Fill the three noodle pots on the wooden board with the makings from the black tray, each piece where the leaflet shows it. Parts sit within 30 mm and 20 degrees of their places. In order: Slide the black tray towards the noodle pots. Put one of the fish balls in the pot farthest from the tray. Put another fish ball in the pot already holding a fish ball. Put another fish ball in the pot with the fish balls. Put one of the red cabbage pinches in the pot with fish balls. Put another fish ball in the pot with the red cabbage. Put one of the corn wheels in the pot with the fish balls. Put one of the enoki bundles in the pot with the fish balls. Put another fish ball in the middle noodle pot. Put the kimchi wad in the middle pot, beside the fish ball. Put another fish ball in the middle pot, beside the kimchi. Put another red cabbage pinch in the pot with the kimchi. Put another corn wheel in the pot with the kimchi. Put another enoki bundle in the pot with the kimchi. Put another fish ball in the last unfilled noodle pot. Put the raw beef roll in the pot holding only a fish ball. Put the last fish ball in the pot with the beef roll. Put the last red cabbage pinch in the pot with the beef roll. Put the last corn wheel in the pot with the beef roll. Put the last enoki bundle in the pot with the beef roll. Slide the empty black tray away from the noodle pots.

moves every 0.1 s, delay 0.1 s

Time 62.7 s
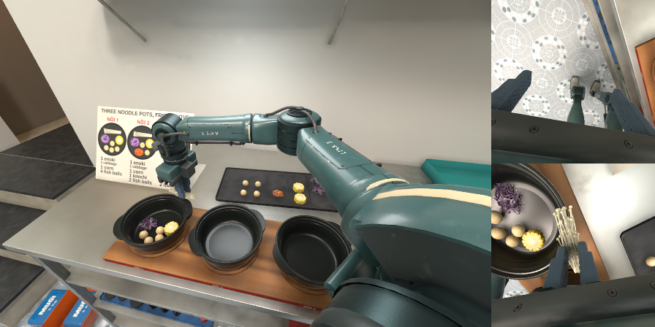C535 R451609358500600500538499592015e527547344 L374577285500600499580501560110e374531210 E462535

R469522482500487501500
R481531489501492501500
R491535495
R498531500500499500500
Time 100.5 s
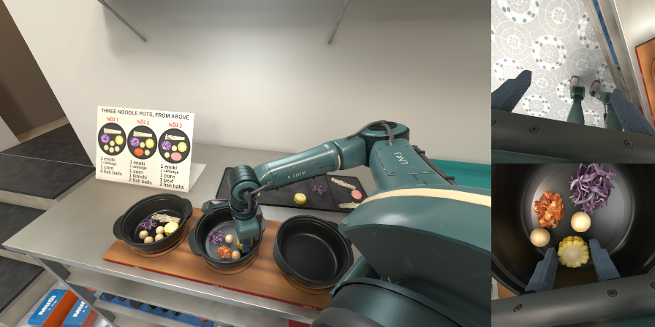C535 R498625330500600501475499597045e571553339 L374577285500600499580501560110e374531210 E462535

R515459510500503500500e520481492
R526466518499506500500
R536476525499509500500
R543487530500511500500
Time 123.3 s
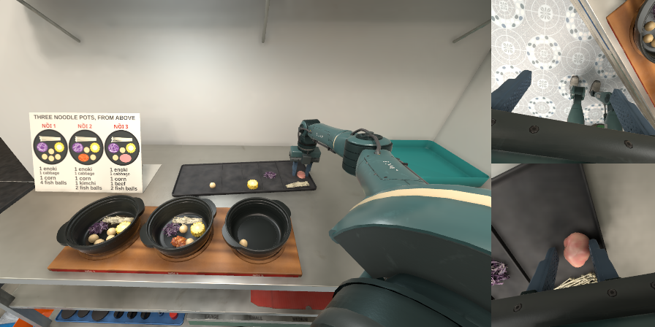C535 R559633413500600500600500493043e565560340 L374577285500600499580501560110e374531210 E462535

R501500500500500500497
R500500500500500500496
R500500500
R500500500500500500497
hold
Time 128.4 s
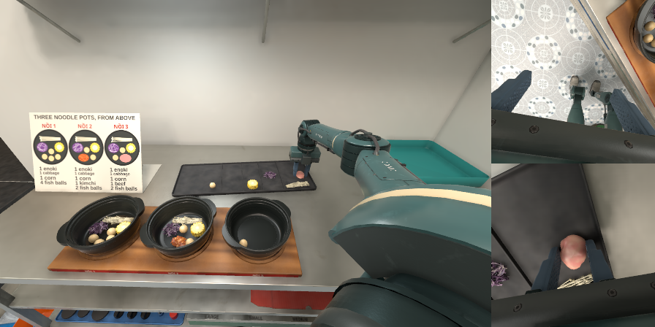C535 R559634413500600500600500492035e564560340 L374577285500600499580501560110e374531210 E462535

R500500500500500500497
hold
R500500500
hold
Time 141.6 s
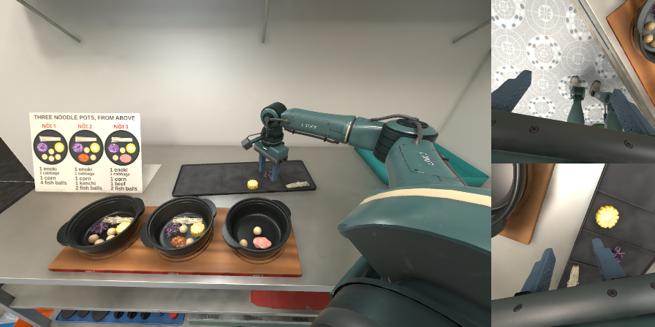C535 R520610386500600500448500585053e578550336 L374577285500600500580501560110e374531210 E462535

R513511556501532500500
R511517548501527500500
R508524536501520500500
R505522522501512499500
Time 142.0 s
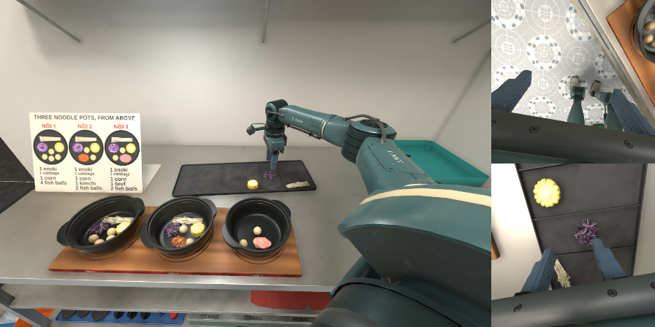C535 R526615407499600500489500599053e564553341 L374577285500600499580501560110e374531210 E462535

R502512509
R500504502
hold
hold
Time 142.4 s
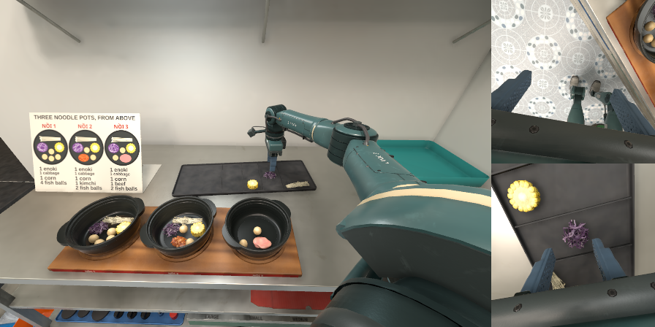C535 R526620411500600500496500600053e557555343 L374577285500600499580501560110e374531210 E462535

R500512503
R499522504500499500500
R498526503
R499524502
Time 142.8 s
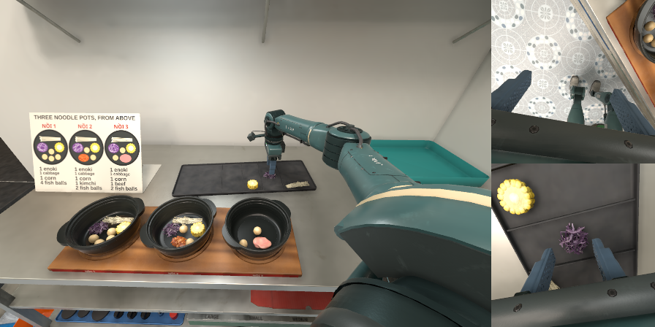C535 R526626412500600500495500600053e554557343 L374577285500600499580501560110e374531210 E462535

R499519501
R500514500
R500508500
hold
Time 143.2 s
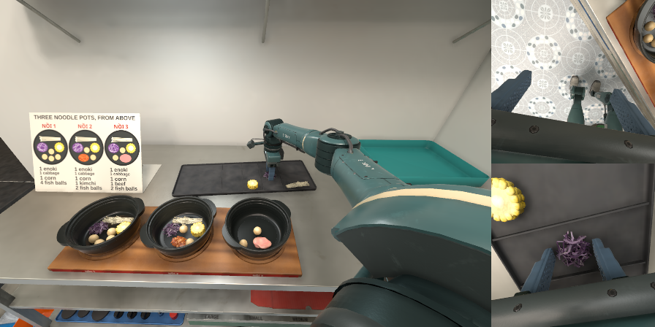C535 R526634412500600500495500600053e551561343 L374577285500600499580501560110e374531210 E462535

hold
hold
R500500500500500500478
hold
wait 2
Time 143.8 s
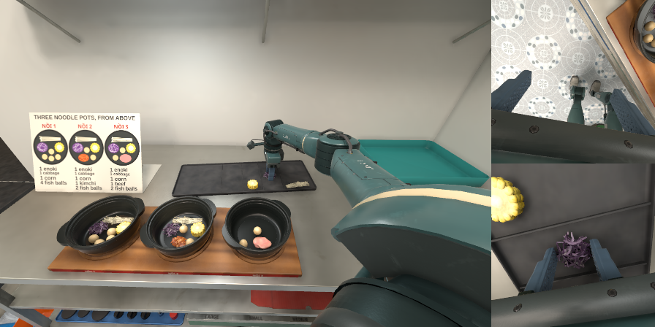C535 R526634412500600500495500600042e550561343 L374577285500600499580501560110e374531210 E462535

hold
hold
R499491499
R499475496
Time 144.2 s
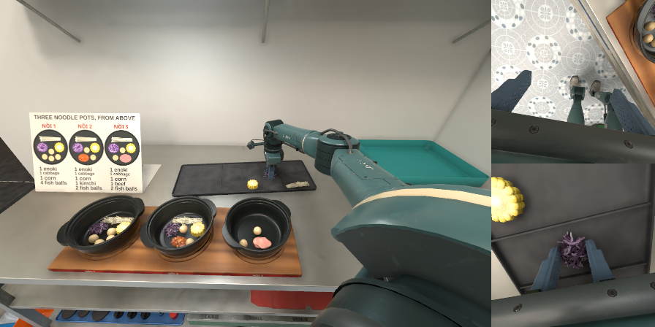C535 R526634412500600500495500600035e550561343 L374577285500600499580501560110e374531210 E462535

R496464487
R490463473500501500500
R486469462499502500500
R483476454
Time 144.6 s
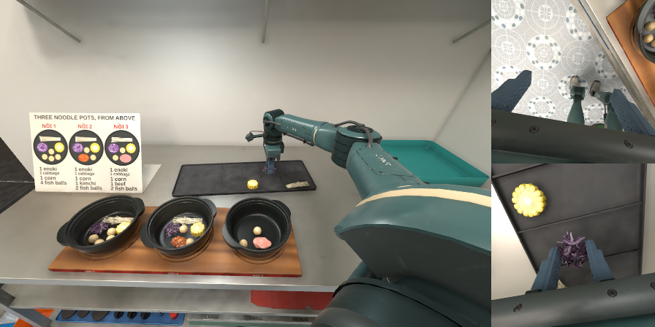C535 R524621407500600501495499600035e561556342 L374577285500600499580501560110e374531210 E462535

R482481450499502501500
R481485449499502501500
R481488448499502500500
R480490448498502500500
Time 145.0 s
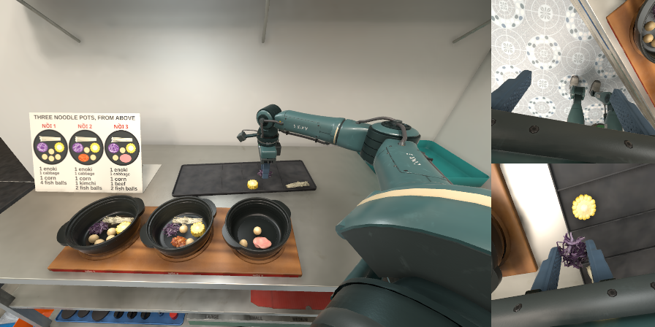C535 R516612387500600502498498600035e574552338 L374577285500600499580501560110e374531210 E462535

R480491447499502500500
R480493447499502500500
R480498447499503500500e501498500
R480503448e497500502
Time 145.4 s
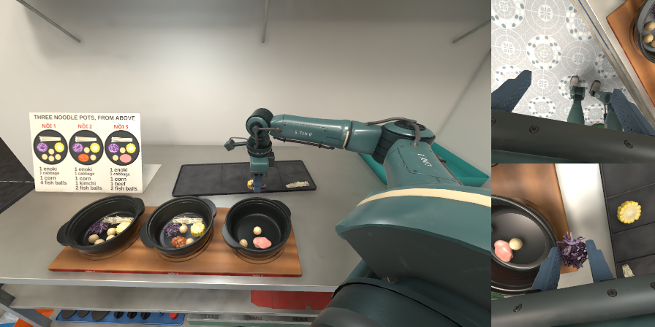C535 R508608365500600502501498600035e577551336 L374577285500600499580501560110e374531210 E462535

R482513452499502500500e494505503
R484524459e491509504
R489532472499501500500e491512503
R494536486e495513501
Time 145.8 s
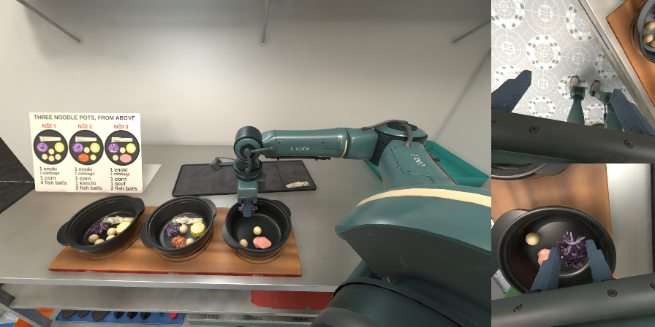C535 R500613345501600501504499600035e575553337 L374577285500600500580501560110e374531210 E462535

R498534495e497511500
R499526499e498508500
R500517500e498505500
hold
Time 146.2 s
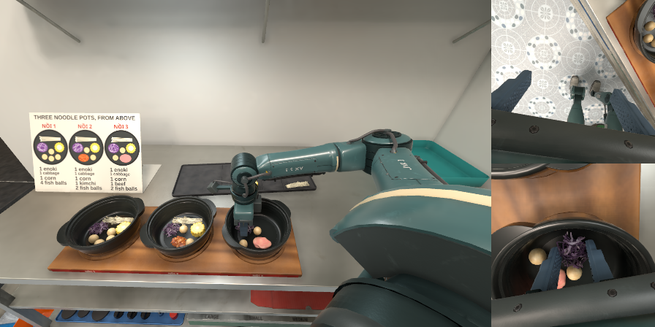C535 R499626341500600500504500600035e572558337 L374577285500600499580501560110e374531210 E462535

hold
hold
R500501501500500500510
R500501501500500500506
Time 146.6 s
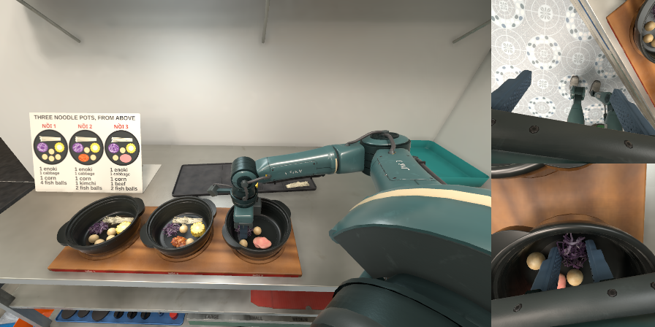C535 R499628341500600501504499600035e572558338 L374577285500600499580501560110e374531210 E462535

hold
R500500500
R500497500
R500483500
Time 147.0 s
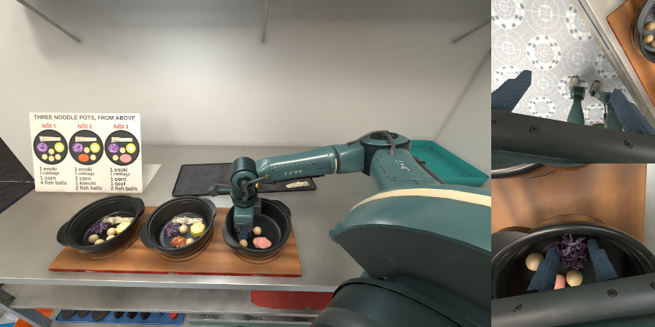C535 R499628341500600501504499600041e572558337 L374577285500600499580501560110e374531210 E462535

R500467501
R501460504500504500500
R502461511500509500500
R504469526499518500500
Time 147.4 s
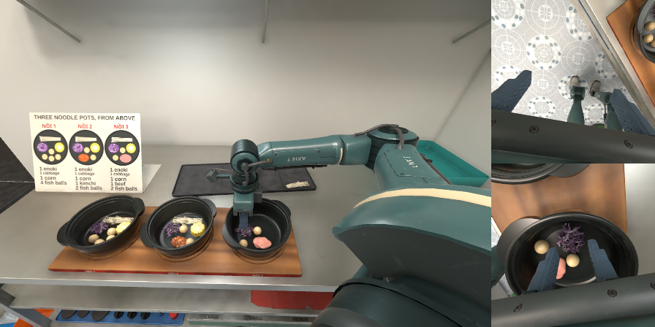C535 R499615342500600501508499600041e574555337 L374577285500600499580501560110e374531210 E462535

R505480539499528500500
R506491545500533500500
R506498546500535500500
R506503545500535501500
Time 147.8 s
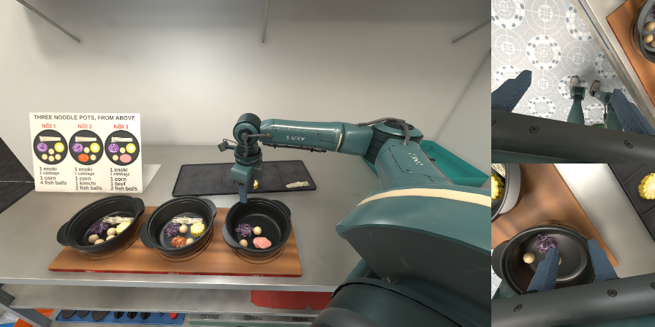C535 R501607359501600500547500588041e574552338 L374577285500600499580501560110e374531210 E462535

R506505544500535501500e491499504
R506506544500535500500
R506507545501536500500
R506510545501535500500
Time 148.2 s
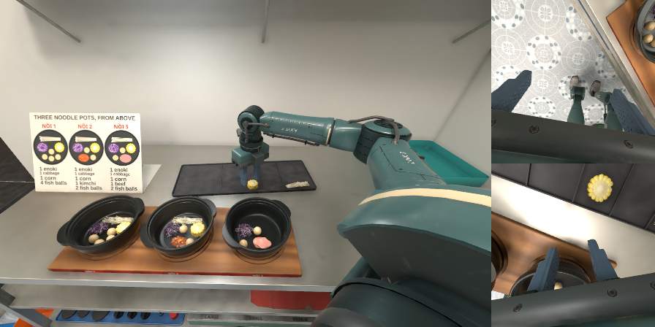C535 R504610378500600499585500552041e570552339 L374577285500600500580501560110e374531210 E462535

R506514545501534500500
R505521537501527500500
R503525526501518500500
R502518513501509500500
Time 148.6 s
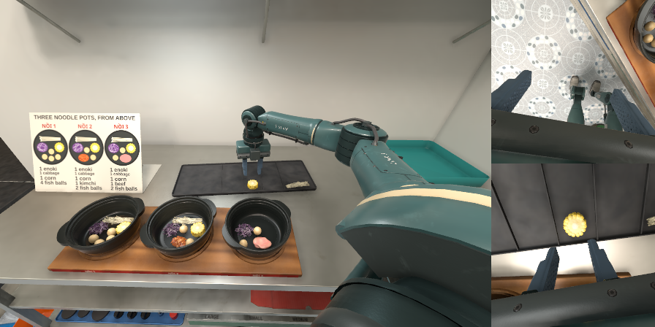C535 R507617394500600499599500510041e561555342 L374577285500600499580501560110e374531210 E462535

hold
hold
R500500500500500500500
hold
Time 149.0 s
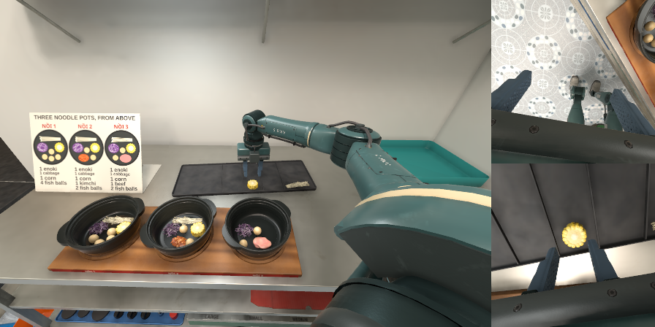C535 R507620396500600500600500505041e559556342 L374577285500600499580501560110e374531210 E462535

hold
R500511501500500500504
R501522503
R501526503
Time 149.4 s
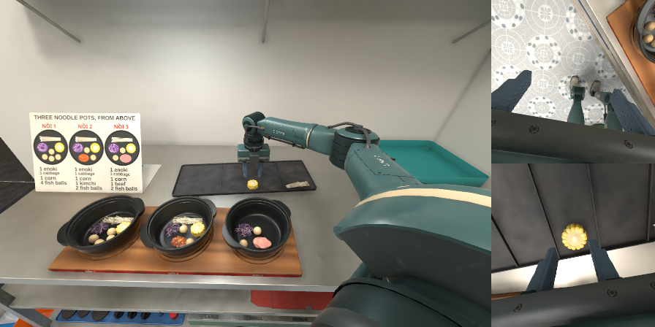C535 R507623397500600500600500505045e558557343 L374577285500600500580501560110e374531210 E462535

R501523502
R500519500
R500514500
R500508500
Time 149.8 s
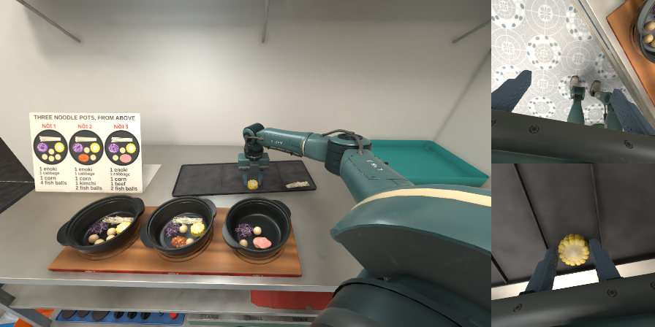C535 R507632397500600500600500505045e556561342 L374577285500600499580501560110e374531210 E462535

R500503500
hold
hold
R500499501501500500490
hold
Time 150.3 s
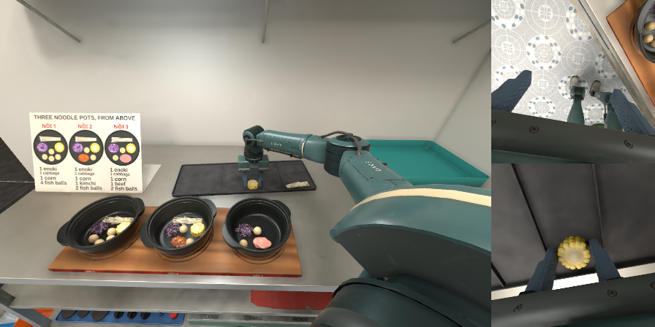C535 R507633397500600500600500505045e556562342 L374577285500600499580501560110e374531210 E462535

R500500500500500500500
hold
R500491499
R500475498
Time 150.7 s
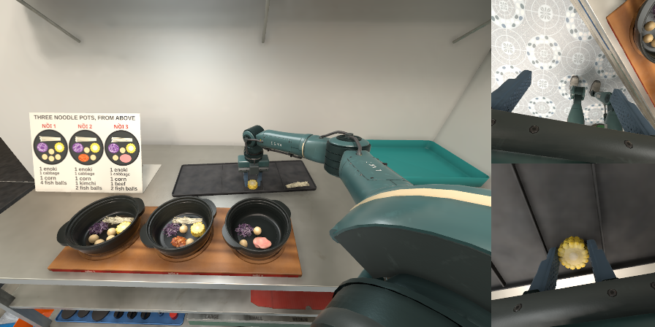C535 R507633397500600500600500505039e556562342 L374577285500600499580501560110e374531210 E462535

R502463493500504500500
R503460484500511500500
R505464476499516500500
R506472470499518501500
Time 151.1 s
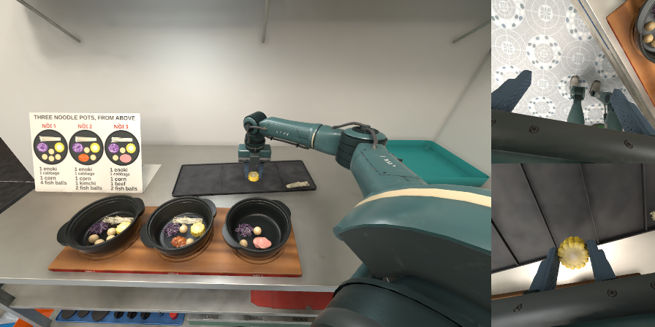C535 R508618393500600501600500495039e562557342 L374577285500600499580501560110e374531210 E462535

R506480467499519501500
R506487466499519500500
R506491465498518500500
R506494465498518500500
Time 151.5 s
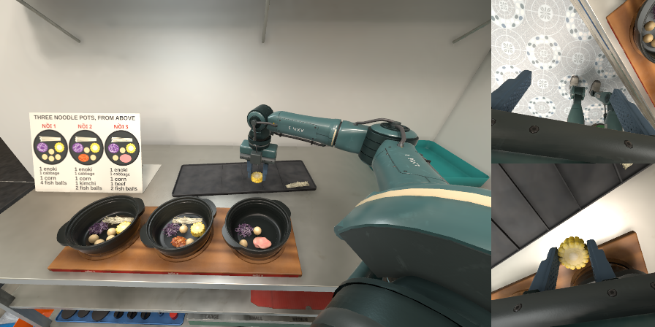C535 R511610379500600501595500468039e572553338 L374577285500600499580501560110e374531210 E462535

R507495465499519500500
R507497465499519500500
R507499465499518500500
R506501465499518500500
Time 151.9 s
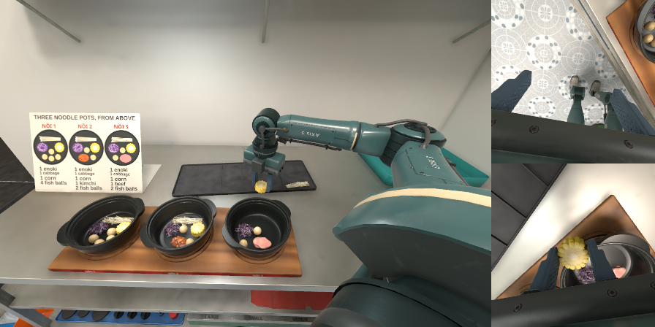C535 R513608364500600501583500444039e581552334 L374577285500600499580501560110e374531210 E462535

R506504465499519500500
R507507464499519500500
R507514465499518501500
R506523467499518501500
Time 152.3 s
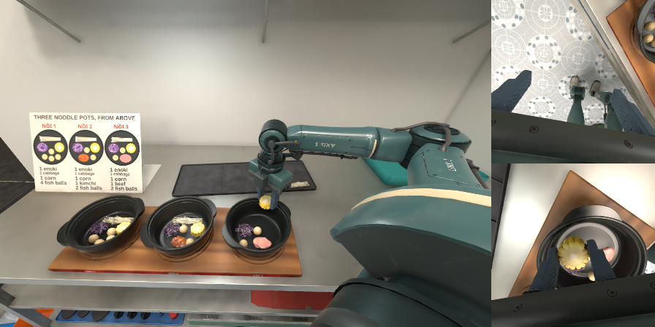C535 R516610349500600500564500423039e587551329 L374577285500600499580501560110e374531210 E462535

R504530475499515500500
R503532485500509500500
R501530493500504500500
R501524498e495503503
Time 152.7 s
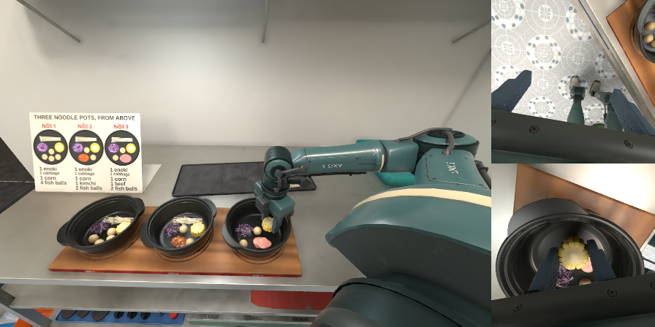C535 R518622340500600500549500413039e590552327 L374577285500600499580501560110e374531210 E462535

R500516500
R500506500
hold
hold
R500502500500500500510
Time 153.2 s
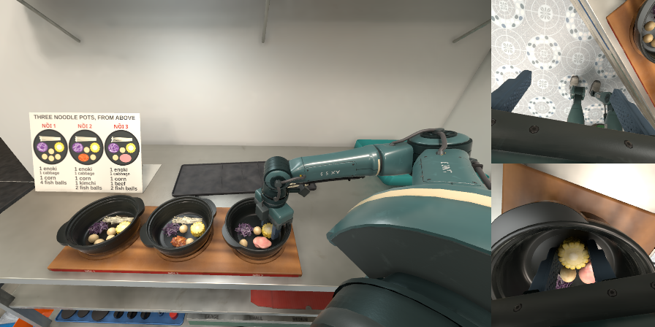C535 R518627340500600500549500413039e589552328 L374577285500600500580501560110e374531210 E462535

R500502500500500500506
hold
hold
R500497500
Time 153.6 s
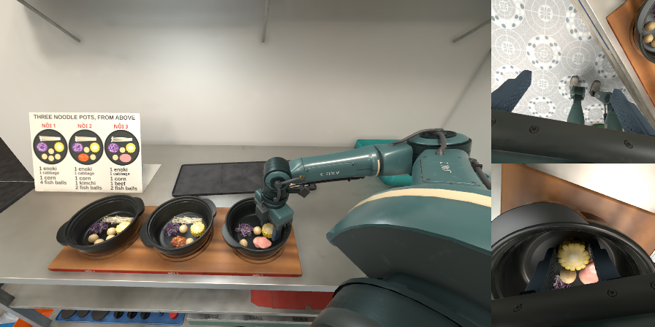C535 R518628339500600500549500413045e589553328 L374577285500600499580501560110e374531210 E462535

R500483500
R501468501
R504460506500501500500
R509461514499502500500
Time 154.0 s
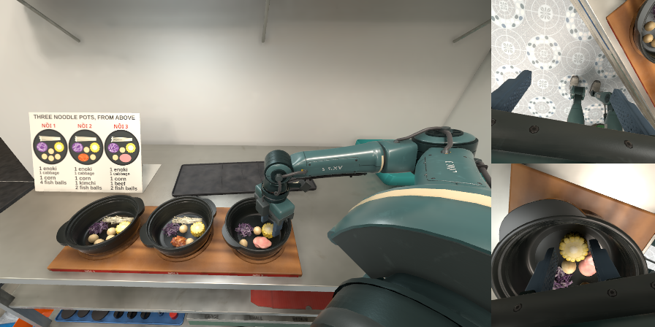C535 R518621340500600500549500413045e591551327 L374577285500600499580501560110e374531210 E462535

R516471527499504500500
R521482538500506500500
R525494543500507500500
R526503545500507500500
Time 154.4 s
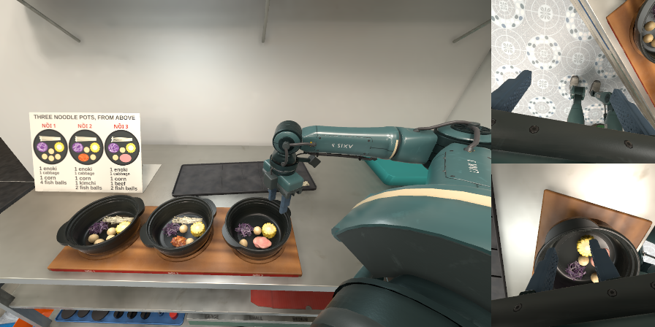C535 R524608350500600500543500410045e594547324 L374577285500600499580501560110e374531210 E462535

R527509546500508500500
R526512546501508500500
R526514545501508499500
R526514544501507499500
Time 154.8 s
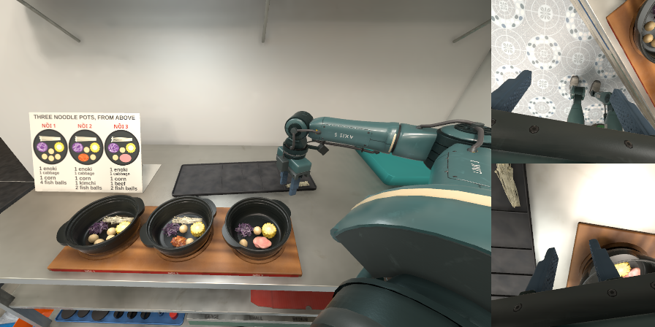C535 R535611369499600499533499406045e594548323 L374577285500600499580501560110e374531210 E462535

R525515545501507500500
R525514545501507500500
R523513540501506500500e484504513
R519511533501504499500
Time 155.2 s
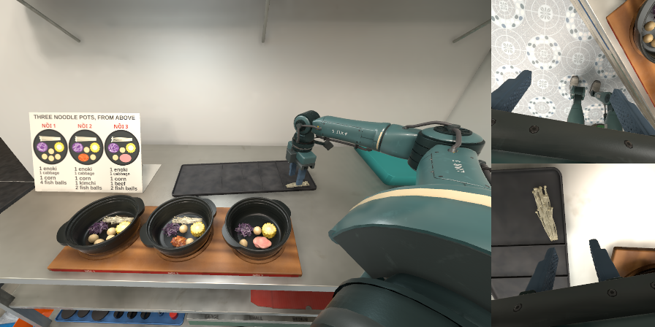C535 R547617388500600499523499403045e590550328 L374577285500600500580501560110e374531210 E462535

R510506519501502499500
R503502507
R500500501
hold
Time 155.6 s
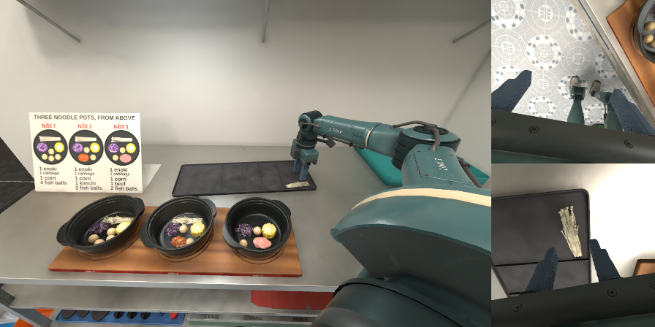C535 R552620397500600499519499402045e585552331 L374577285500600499580501560110e374531210 E462535

hold
hold
R501511501500499500483
R502522502
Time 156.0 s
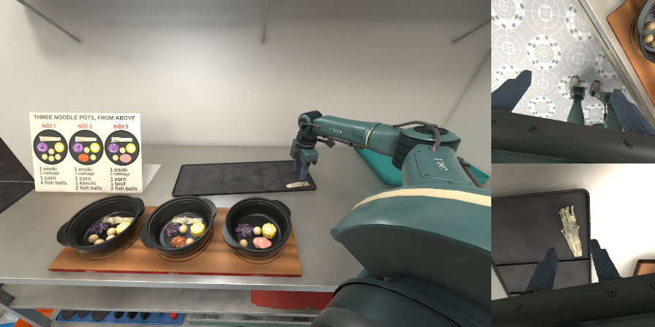C535 R552620397500600500519500402045e585552331 L374577285500600499580501560110e374531210 E462535

R502527502500499500500
R501525502
R500520500501499500500
R500514500
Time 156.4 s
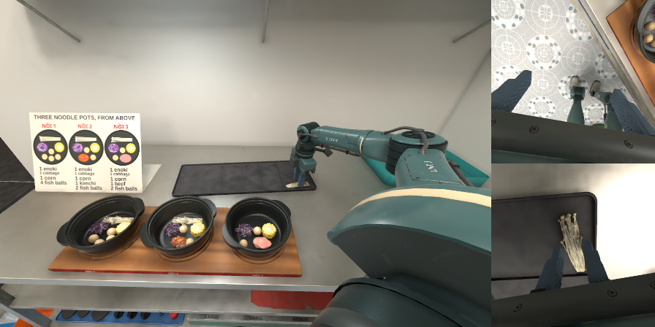C535 R553631397500600500521500402028e583555332 L374577285500600499580501560110e374531210 E462535

R500508500
hold
R500500500
hold
R500500500500500500485
hold
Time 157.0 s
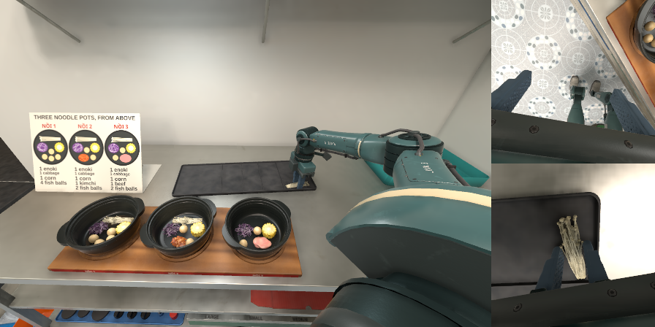C535 R553634397500600500521500402028e583556332 L374577285500600499580501560110e374531210 E462535

hold
hold
R500497500
R499484498500499501500
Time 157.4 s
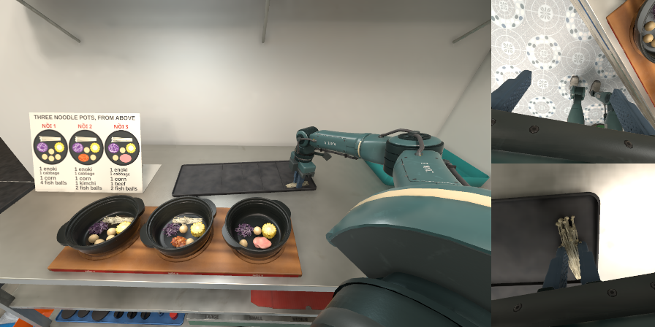C535 R552634397500600500521500402016e583556332 L374577285500600499580501560110e374531210 E462535

R497470495500495501500
R491467490500483500500
R486473484500471499500
R483479481500465499500
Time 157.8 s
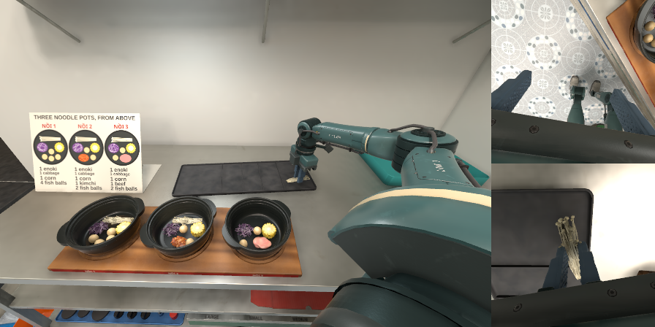C535 R551624395500600501532501405016e586553330 L374577285500600499580501560110e374531210 E462535

R482483480500464500500
R482487479500463500500
R482490479500464499500
R482491479500464499500
